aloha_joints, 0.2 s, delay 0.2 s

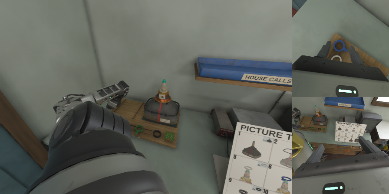R joints 39 113 36 123 -28 73 -7, 211 -179 590, 57 61 -55, 81 -52 26, 110. L joints -47 59 51 79 -140 106 122, 71 703 102, -55 21 -81, 36 93 0, 59. Torso joints 430. Base. Head 66 31. Camera 76 82 547, 35 78 -51, 91 -41 0
[-0.823, 1.031, 0.884, 1.386, -2.444, 1.852, 2.133, 0.53, 0.677, 1.975, 0.620, 2.141, -0.491, 1.268, -0.125, 1.00, 0.430, 0.000, 0.000, 0.000, 1.153, 0.540]

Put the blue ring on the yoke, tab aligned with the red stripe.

[-0.793, 1.061, 0.811, 1.232, -2.390, 1.793, 2.201, 0.53, 0.677, 1.975, 0.620, 2.141, -0.491, 1.268, -0.125, 1.00, 0.430, 0.000, 0.000, 0.000, 1.152, 0.540]
